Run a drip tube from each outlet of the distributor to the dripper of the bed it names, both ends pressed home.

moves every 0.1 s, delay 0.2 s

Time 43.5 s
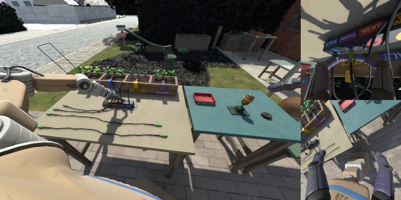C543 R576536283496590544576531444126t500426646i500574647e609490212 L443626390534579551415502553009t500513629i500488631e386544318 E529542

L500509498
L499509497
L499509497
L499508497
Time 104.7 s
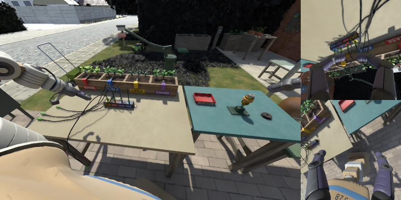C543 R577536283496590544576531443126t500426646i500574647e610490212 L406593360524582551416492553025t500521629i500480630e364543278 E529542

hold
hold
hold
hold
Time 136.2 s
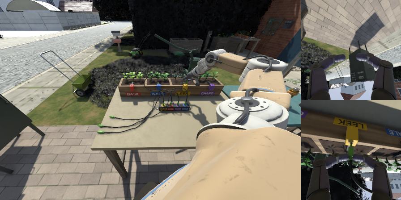C541 R568601429489578562402501482008t500488630i500512631e594540334 L347594178457582537426491433025t500521630i500480630e417515119 E454540

hold
hold
hold
hold
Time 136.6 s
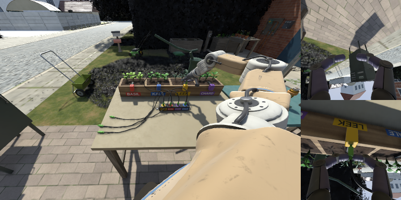C541 R568602429489578562402501482008t500488630i500512631e594540334 L347594178457582537426491433025t500521630i500480630e417515119 E454540

hold
hold
hold
hold
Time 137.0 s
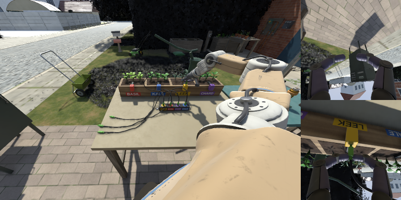C541 R568602429489578562402501482008t500488630i500512631e594540334 L347594178457582537426491433025t500521630i500480630e417515119 E454540

R501502498
R502504498
R502505498
R502506498
R502506498
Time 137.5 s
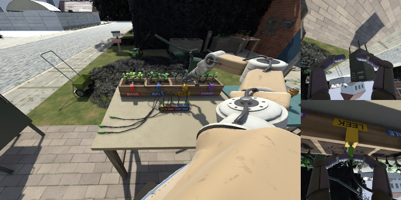C541 R568603429489577562402501482008t500488630i500512631e594540334 L347594178457582537426492433025t500521630i500480630e417515119 E454540

R502507497
R502507498
hold
hold
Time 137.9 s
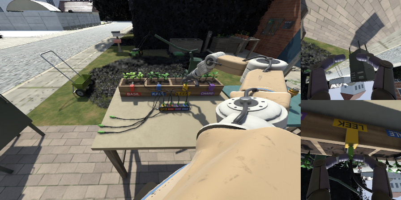C541 R568604429489577563402501482008t500488630i500512630e595540334 L347594178457582537426492433025t500521630i500480630e417516119 E454540

hold
hold
hold
hold
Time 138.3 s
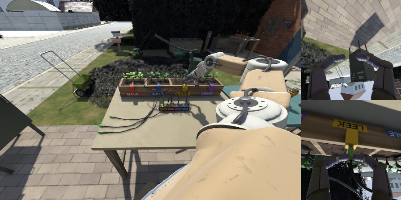C541 R568604429489577563402501482008t500488630i500512630e595540334 L347594178457582537426492433025t500521630i500480630e417516119 E454540

hold
hold
R502506498
R502507499
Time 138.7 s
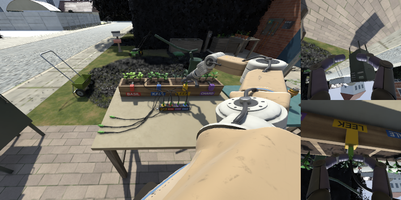C541 R568604429489577562402501482008t500488630i500512630e595540334 L347594178457582537426492433025t500521630i500480630e417516119 E454540

R502508498
R502508498
R502509497
R503510497
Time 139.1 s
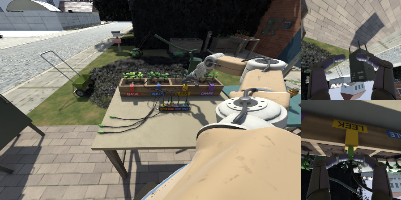C541 R568605429489577563402501482008t500488630i500512630e595540335 L347594178457582537426492433025t500521630i500480630e417516119 E454540

R503511497t500523481i500466470
R503512497
hold
hold
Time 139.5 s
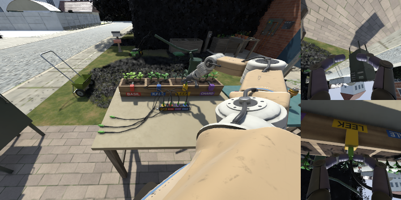C541 R568605429489577563402501482008t500488630i500512630e595540335 L347594178457582537426492433025t500521630i500480630e418516119 E454540

hold
hold
hold
R502511497
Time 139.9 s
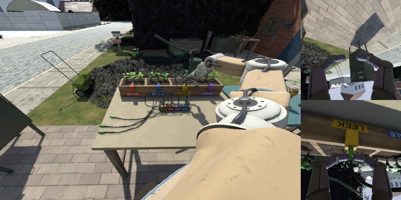C541 R568605429489577563402501482008t500488630i500512630e595540335 L347594178457582537426492433025t500521630i500480630e418516120 E454540

R502507498
R501502498
R501499499
R500496499
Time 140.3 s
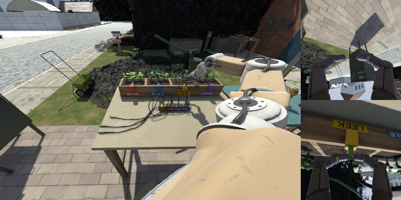C541 R568605429489578562402501482008t500488630i500512631e594540335 L347594178457582537426492433025t500521630i500480630e417515119 E454540

hold
hold
Rt500523480i500466468
hold
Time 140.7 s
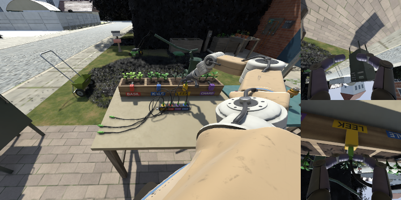C541 R568604428489578562402501482007t500488630i500512631e594540334 L347594177457582537426491433025t500521630i500480630e417515118 E454540

hold
hold
hold
hold
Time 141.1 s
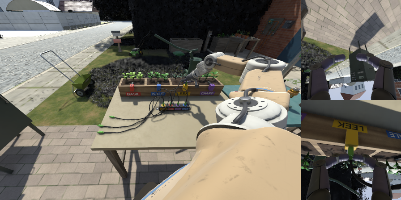C541 R568604428489578562402501482007t500488630i500512631e594540334 L347594177457582537426491433025t500521630i500480630e417515118 E454540

hold
hold
Re499505501 Le499501500
hold
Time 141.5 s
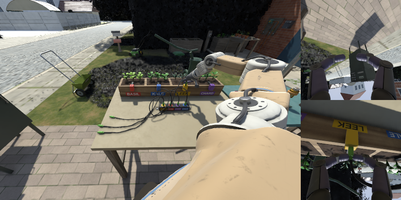C541 R568604428489578562402501482007t500488630i500512631e594540334 L347594177457582537426491433025t500521630i500480630e417515118 E454540

hold
Re499504501 Le499500500
hold
hold
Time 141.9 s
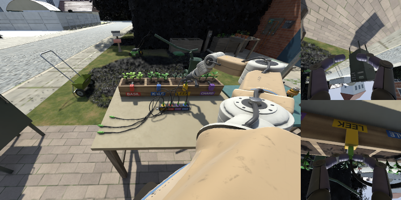C541 R568604429489578562402501482007t500488630i500512631e594542334 L347594177457582537426491433025t500521630i500480630e417516118 E454540

Re499505501 Le499501500
hold
Rt500522482i500467470
Rt500512492i500481488
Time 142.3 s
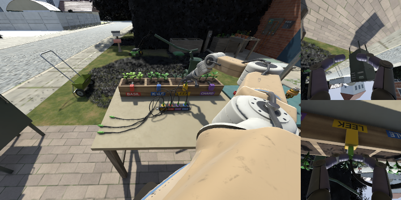C541 R568604429489578562402501482007t500488630i500512631e594543334 L347594178457582537426491433025t500521630i500480630e417516118 E454540

Rt500499500i500499500
R501499498t500497500i500502500
Rt500495500i500504500
R500495496t500491500i500509499e500504499
R499487492499500500500t500493499i500509499e503505497 Le500502500
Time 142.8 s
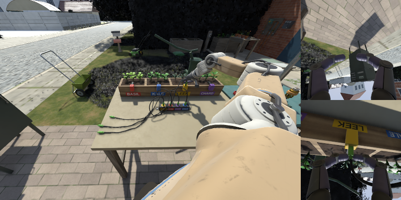C541 R568604428489578562402501482012t500485631i500514631e594543334 L347594178457582537426491433025t500521630i500480630e417516119 E454540

R493473487497502502500t500497499i500506499
R486457483494505505500i500501500
R484458484493506506500t500501500
R485469490495505505500
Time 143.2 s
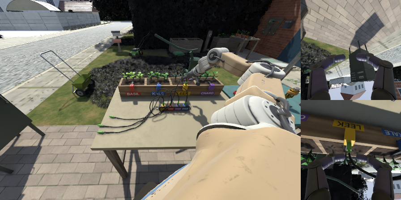C541 R565594424489580559401498485025t500479630i500521630e594543334 L347593178457582537426491433025t500521630i500480630e417516118 E454540

R488481494496504503500
R490484496496504503500
R490485496496503503500
R488486496496503503500e489488508
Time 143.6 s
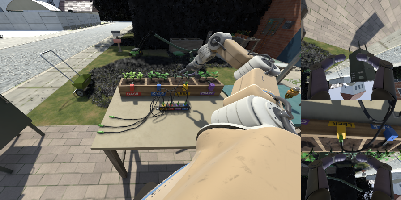C541 R560584421488583555401491492024t500479630i500520631e591539337 L347593178457582537426491433025t500521630i500480630e417516118 E454540

R488485496496503503500e491482505 Le499498500
R489484495496504503500e492479503
R479473491493507506500e485464504
R463462486489510509500e473449505
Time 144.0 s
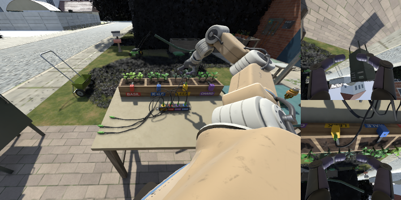C541 R555580419487585551401486497024t500479630i500520631e587534340 L347594178457582537426491433025t500521630i500480630e417516118 E454540

R452461482487512511500e465447504
R446465479486513512500e461454503
R443473477486513512500e462466503
R441480475486512512500e464476503
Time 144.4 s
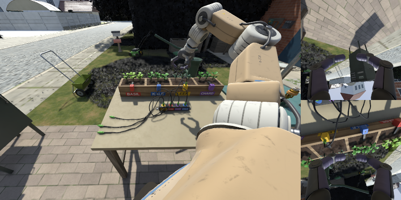C541 R537565413481590538405473517024t500479630i500520631e574514341 L347594178457582537426491433025t500521630i500480630e417516119 E454540

R440489472486512512500e469486503
R440495470486512512500
R439502468486512513500
R441507467486512513500
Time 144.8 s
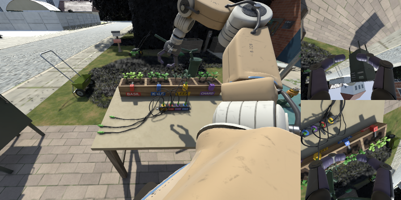C541 R512559401473593525415464540024t500479630i500520631e562506342 L347594178457582537426491433025t500521630i500480630e418516118 E454540

R443513466486512513500
R446518465486512513500
R448523465486512514500e498519510
R451527465486512514500e499521510
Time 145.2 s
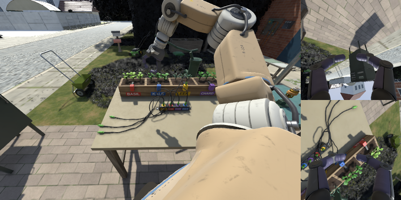C541 R488564387461591514431461561024t500479630i500520631e557511346 L347594177457582537426492433025t500521630i500480630e418516118 E454540

R453531464486512514500e498524510
R455534465486512514500
R457538464486513514500
R460540464486513514500
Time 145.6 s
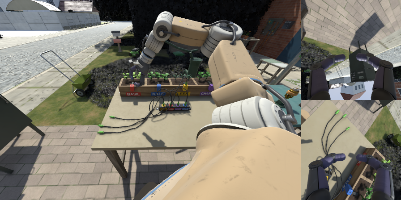C541 R467577373448585505450465579024t500479630i500520631e555519350 L347594177457582537426492433025t500521630i500480630e418516118 E454540

R462543465486513514500
R465544466486512514500
R466548466486513514500e488537506
R469548468487513513500e483539503
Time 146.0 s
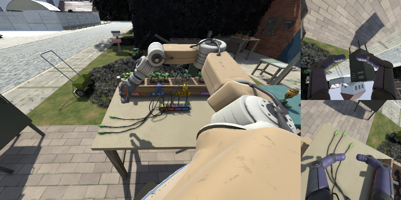C541 R450595358434575500472476593024t500479630i500520631e551533353 L347594177457582537426492433025t500521630i500480630e418516118 E454540

R471552468487513513500e483545501
R474554469487513513500e482551497
R478551474489512512500e483552493
R482546480491510510500e487555488
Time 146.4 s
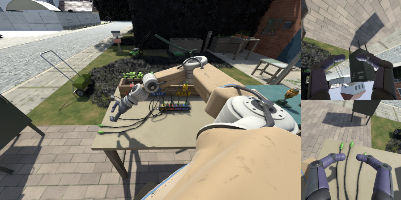C541 R437616344423564499491491599024t500479630i500520631e543550354 L347594177457582537426492433025t500521630i500480630e418516118 E454540

R488536487495506507500e493547487
R494523495498503503500e498533489
R498511499
R500504500500501501500
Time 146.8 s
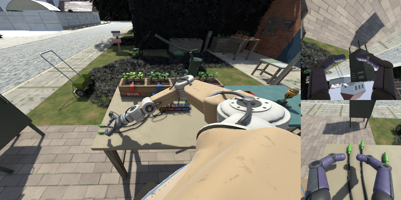C541 R431632338418557501501500600024t500479630i500520631e539568349 L347594177457582537426492433025t500521630i500480630e418516118 E454540

hold
R502499501
hold
hold
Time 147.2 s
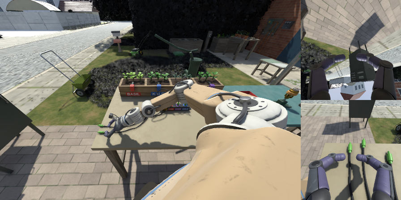C541 R430633338417556501501500600024t500479630i500520631e539569348 L347594177457582537426492433025t500521630i500480630e418516119 E454540

hold
R502499501
hold
R502499501
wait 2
R496501499e496506497
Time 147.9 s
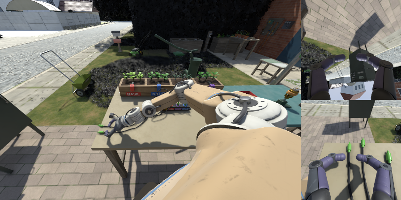C541 R431633338417556501502500600024t500479630i500520631e539569348 L347594178457582537426492433025t500521630i500480630e418516119 E454540

R490504497e491512494
R483509496e485517491
R480512496e482519488
R484513497e485519487
R491512499e491516489
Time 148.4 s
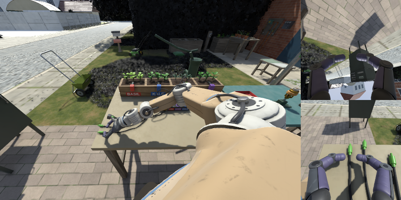C541 R425636337417556501501500600024t500479630i500520631e534576345 L347594178457582537426492433025t500521630i500480630e418516119 E454540

R496509500
R499505500
R501502500
hold
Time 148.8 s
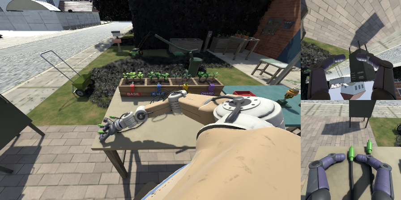C541 R421641337417556501501500600024t500479630i500520631e532580342 L347594178457582537426492433025t500521630i500480630e418516119 E454540

hold
Rt500504500i500495500
hold
hold
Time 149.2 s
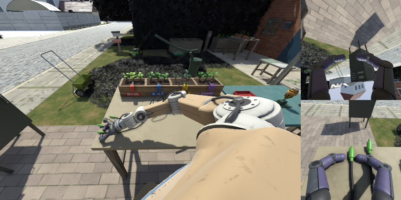C541 R421641337417556501502500600023t500480630i500520631e532580342 L347594178457582537426492433025t500521630i500480630e418516119 E454540

Rt500503500i500495500
Ri500495500
Rt500503501i500495500
Rt500503501i500495500
